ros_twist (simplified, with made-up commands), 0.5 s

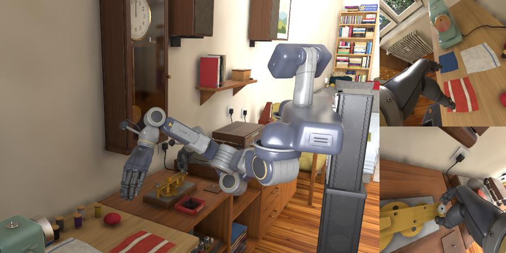R 577 -359 102, 0 0 -100, 64 -76 0, 41, tips 15 19 124, 24 75 125, 6 74 125, -10 41 62, -21 39 55. L 533 211 248, 12 -11 -99, 3 -99 11, 96, tips 15 12 123, 21 -106 124, 4 -106 125, -13 -107 122, -28 -104 102. Base. Camera -1 1128 709, 34 -91 -24, -94 -35 2

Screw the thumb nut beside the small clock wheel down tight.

right_twist: {linear: {x: 0.001, y: 0.000, z: 0.001}, angular: {x: 0.00, y: 0.01, z: 1.93}}
right_gripper: {position: 0.044}
right_thumb: {thumb_x: 0.000, thumb_y: 0.000, thumb_z: 0.000}
right_index: {index_x: 0.000, index_y: 0.000, index_z: 0.000}
right_middle: {middle_x: 0.000, middle_y: 0.000, middle_z: 0.000}
right_ring: {ring_x: 0.000, ring_y: 0.000, ring_z: 0.005}
right_little: {little_x: -0.001, little_y: -0.001, little_z: 0.004}
left_twist: {linear: {x: 0.000, y: 0.000, z: 0.000}, angular: {x: 0.00, y: 0.00, z: 0.00}}
left_gripper: {position: 0.096}
left_thumb: {thumb_x: 0.000, thumb_y: 0.000, thumb_z: 0.000}
left_index: {index_x: 0.000, index_y: 0.000, index_z: 0.000}
left_middle: {middle_x: 0.000, middle_y: 0.000, middle_z: 0.000}
left_ring: {ring_x: 0.000, ring_y: 0.000, ring_z: 0.000}
left_little: {little_x: 0.000, little_y: 0.000, little_z: 0.000}
cmd_vel: {linear: {x: 0.000, y: 0.000}, angular: {z: 0.000}}
